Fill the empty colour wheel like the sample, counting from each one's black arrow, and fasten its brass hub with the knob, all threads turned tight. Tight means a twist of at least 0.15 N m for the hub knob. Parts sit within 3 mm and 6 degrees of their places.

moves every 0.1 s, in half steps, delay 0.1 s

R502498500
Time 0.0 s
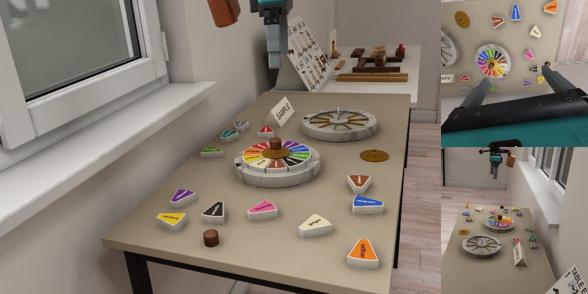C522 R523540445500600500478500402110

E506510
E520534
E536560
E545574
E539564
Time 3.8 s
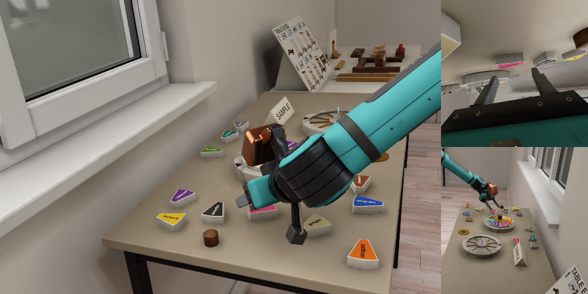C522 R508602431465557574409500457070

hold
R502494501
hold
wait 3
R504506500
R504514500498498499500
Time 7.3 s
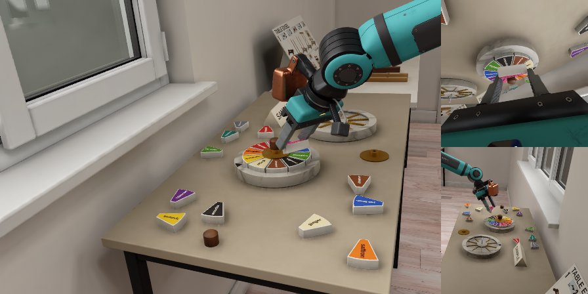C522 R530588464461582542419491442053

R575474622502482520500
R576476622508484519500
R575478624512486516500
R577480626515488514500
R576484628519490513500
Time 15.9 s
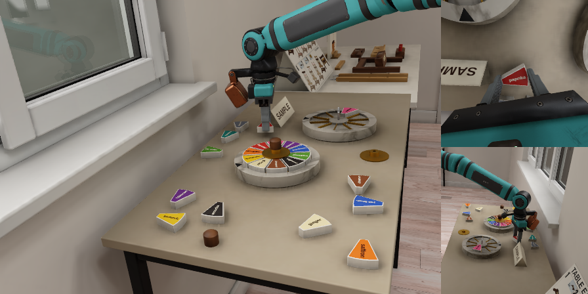C522 R521604536499600501483501401053

R545422510505580511500
R551446512501588510500
R554460511500590509500
R556468511497592507500
R556474509497592505500
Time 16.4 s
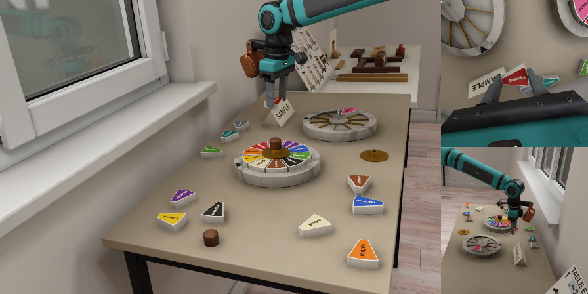C522 R530589539493600506433500426053

R553480509495592506500
R556482509496592507500
R555484510495592506500
R553488510496592505500
R555490511495592505500
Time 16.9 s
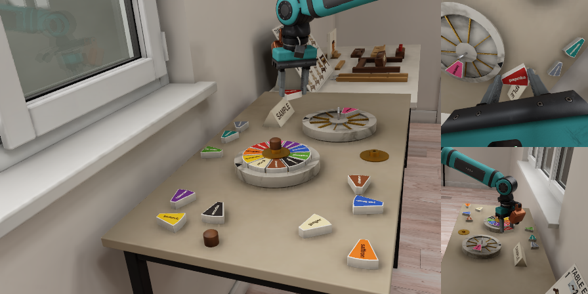C522 R541585541492599508401494485053

R554492509496592506500
R556496509495592507500
R554500508493594506500
R556502509493594505500
R555502509493592504500
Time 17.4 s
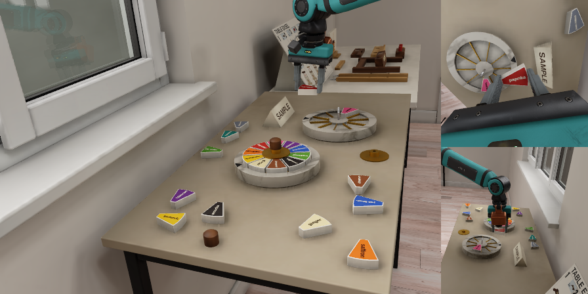C522 R553584544493599508415490551053

R556506509494592505500
R554512509493592505500
R553520508493592503500
R552528508491588500500
R545542505491576497500
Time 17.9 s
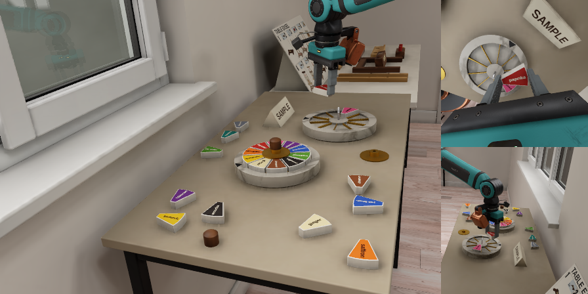C522 R564587546495600507468492594053

R538552504491560496500
R524550500490538495500
R514538498
R506520498496506498500
hold
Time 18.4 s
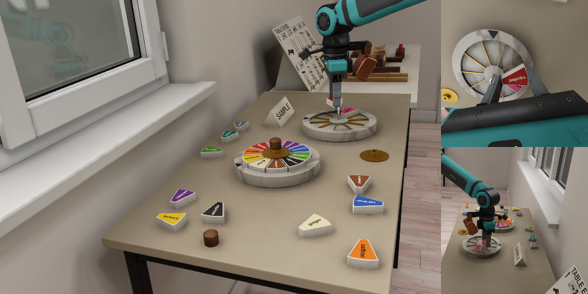C522 R571597547499600501508499600053

R502500498
hold
hold
R500500498
R500502498502502498500
R500510498
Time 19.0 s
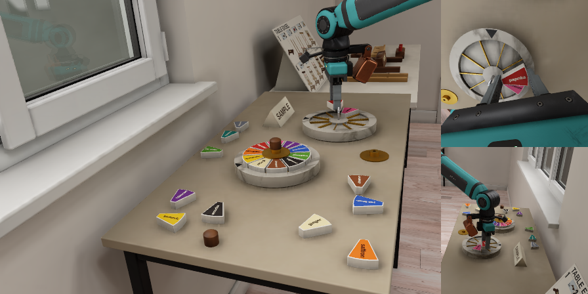C522 R571599547500600501509500600053

R500514498
R500518498500500500500
R500516498
R502514498
R502512498
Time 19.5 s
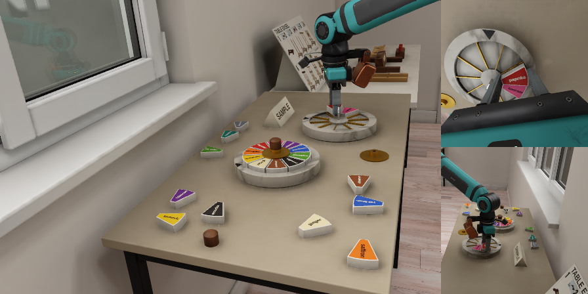C522 R571602547500600501509499600053

R502510498
R502506498
hold
R502500498
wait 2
R502500498500500500510
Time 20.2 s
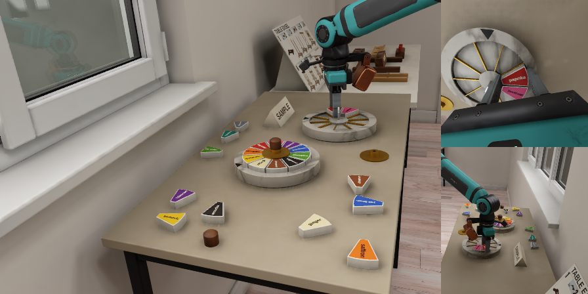C522 R571604547500600501509499600053

R502500498500500500509
hold
hold
R500490498
R500474498
R499442494506498503500
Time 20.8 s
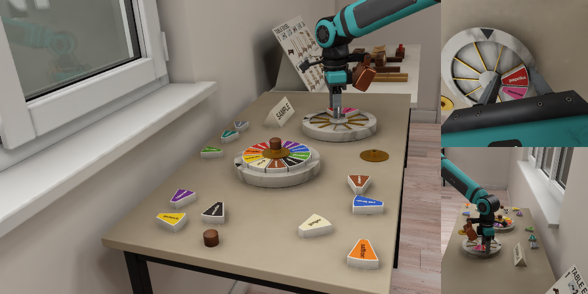C522 R571604547500600501509499600062

R499406488513496507500
R497388464517486509500
R492392428517472509500
R489416392512458505500
R487444366510450504500
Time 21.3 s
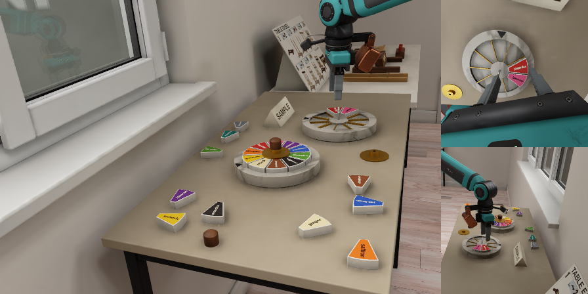C522 R570587542496600508502492600062

R487468355506444500500
R486488349504442499500
R485502346503438496500
R487512345501438496500
R488520346500436496500
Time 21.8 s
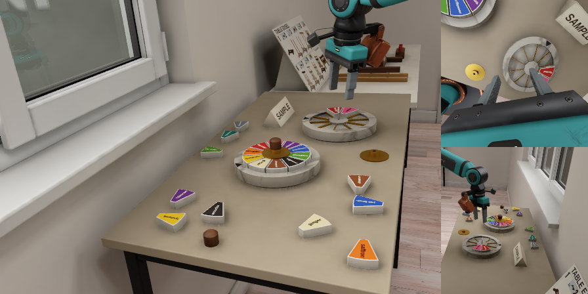C522 R567580512492599511463486592062

R488526347500436496500
R487534348499434494500
R488540349499434494500
R489548354497434492500
R489556358497434490500
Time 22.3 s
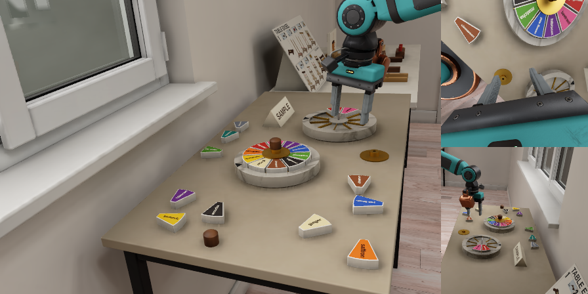C522 R564587480491599508424488564062

R491562376495442489500
R494568401492454489500
R499564433492468491500
R502552463493482492500
R502532485496492493500
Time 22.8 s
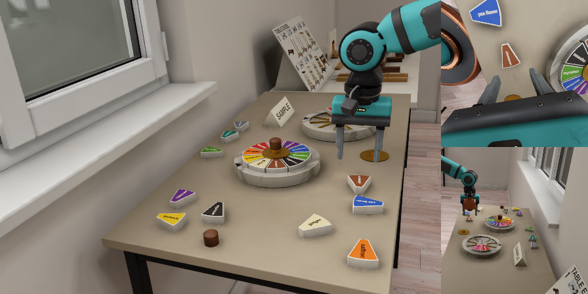C522 R562600455497600502405497530062

hold
hold
hold
R502498499
hold
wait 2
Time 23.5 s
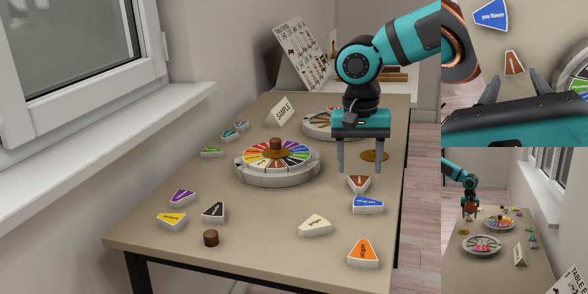C522 R562604453500600500404500526062

hold
R502500499
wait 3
R501504502499502502500
R501510502
R502516501
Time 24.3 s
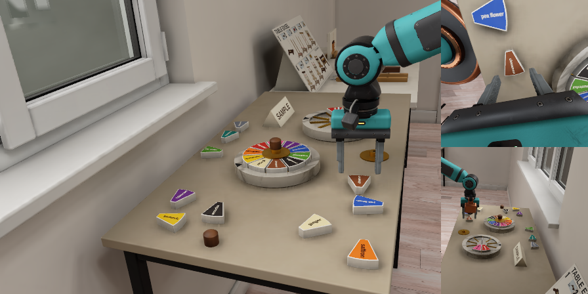C522 R562605453500600500404500527062

R502520499
R502518499
R501514498
hold
hold
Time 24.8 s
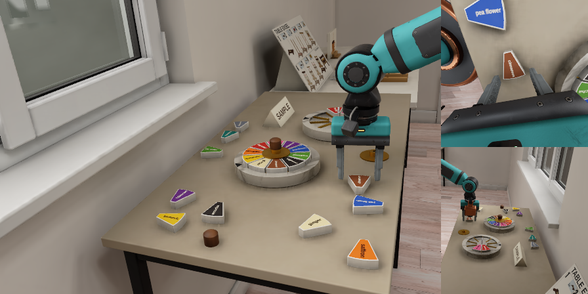C522 R563609454499600500404499527062

hold
hold
R500498500500500500476
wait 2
R502498499
R502490499
R502474499501500502500
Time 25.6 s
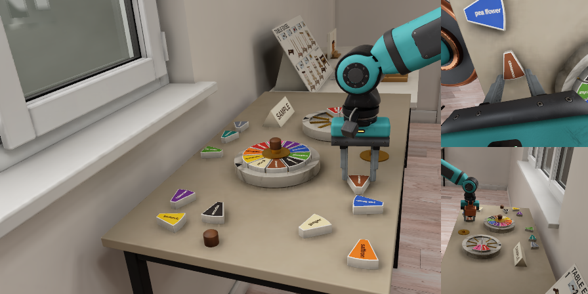C522 R562609454499600500404500527045

R501452510504488505490
R498430530507468510500
R496424549511446512500
R495434564510430508500
R494452573510420503500
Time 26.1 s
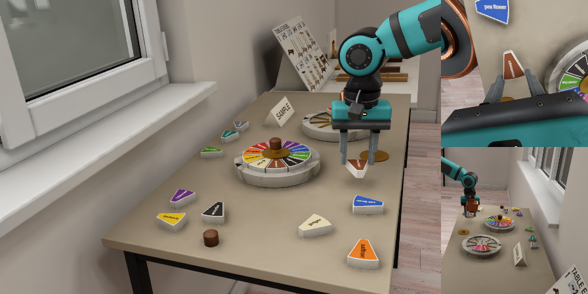C522 R562599458495600502401494512045

R494466576510416498500
R497474576509414495500
R498480574507412496500
R499484575507412494500
R498486574507412495500
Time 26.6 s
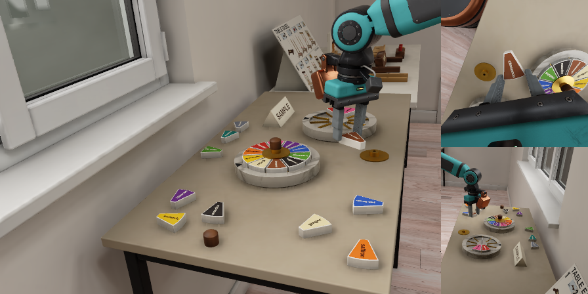C522 R561592474493600505412496452045

R498488573508414493500
R497490572506414494500
R496492572505414493500
R497496572506412494500
R497498571504412494500
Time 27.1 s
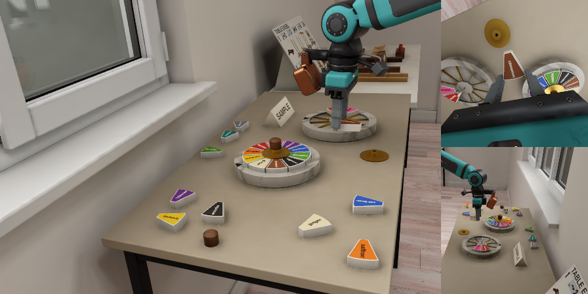C522 R560590490494600505459502409045

R498498571505412494500
R497500571503414493500
R498502570502414494500
R499506568501414492500
R498510567499414494500
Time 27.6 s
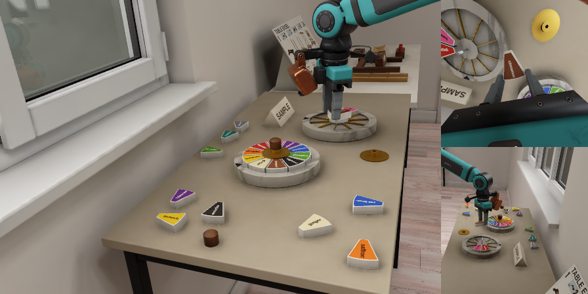C522 R559590505496600504523505403045

R498518561500420494500
R498526554498432495500
R500530539497450493500
R502528523497470495500
R501522507496484496500
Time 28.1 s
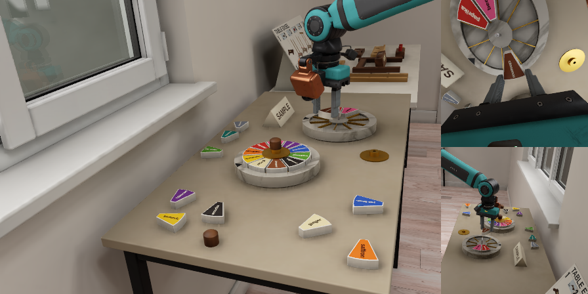C522 R558595518499600502570502429045

R503512500
R501504499
hold
hold
hold
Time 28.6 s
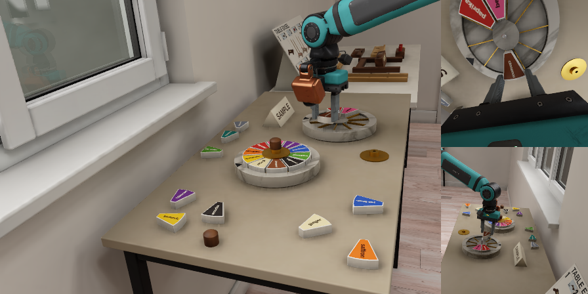C522 R558598520501600500575499434045

hold
hold
R502496496
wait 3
R500500497501502502500
R499504496
R499510496
R499514498
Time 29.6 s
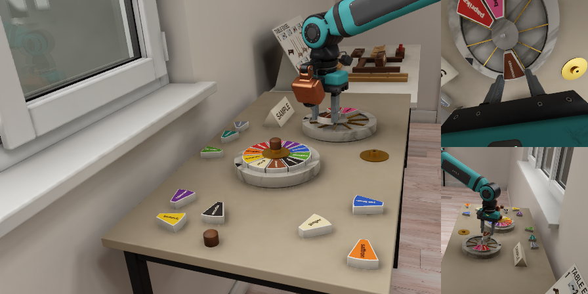C522 R558599519500600500575500434045

R500516500
R501514499
R501512499
R500510497
R501508499
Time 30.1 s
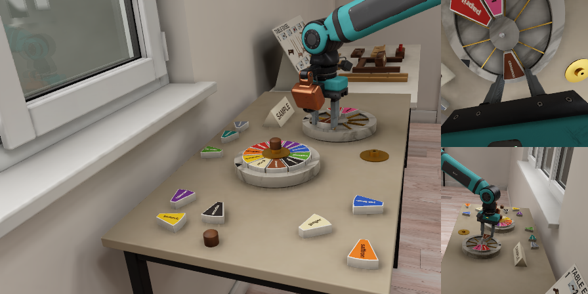C522 R558602519500600500575500434045

R501506499
R501504499
hold
hold
R500500497500500500510
R500500497500500500508
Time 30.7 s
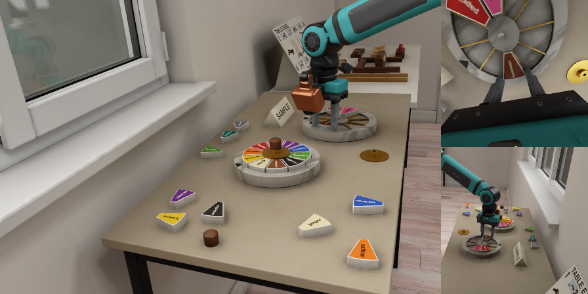C522 R558604519500600500575500433045

hold
hold
R503492497
R501480499
R502464493501500501500
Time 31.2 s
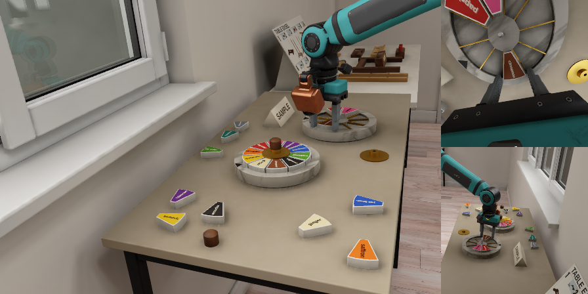C522 R558604519500600500575500433053

R499448463498498510500
R499440426493494519500
R498448389487490528500
R497462365484486533500
R496478352481486534500
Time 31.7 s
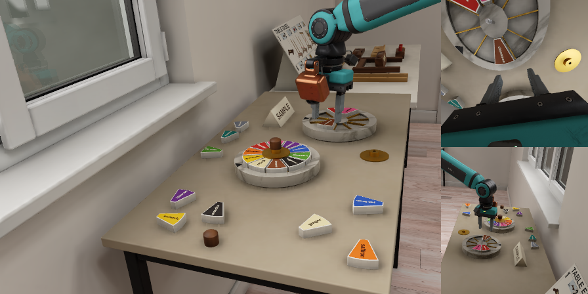C522 R558595509491600497576504435053

R496486346479486535500
R498492344477486533500
R499494343473484531500
R500498341467482527500
R502502341460478523500
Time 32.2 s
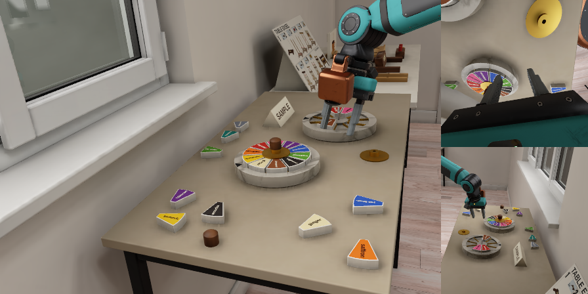C522 R557592477469593480580514442053

R504506340453474520500
R507508338449472517500
R506514341446472515500
R506520349446474515500
R506530375451480510500
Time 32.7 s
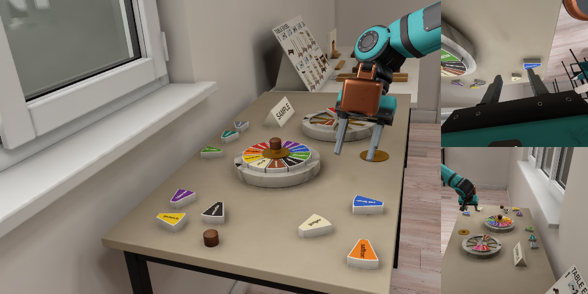C522 R557593443464576447588509453053

R506538403461486506500
R506540440473492499500
R504534470483496496500
R503520488
hold
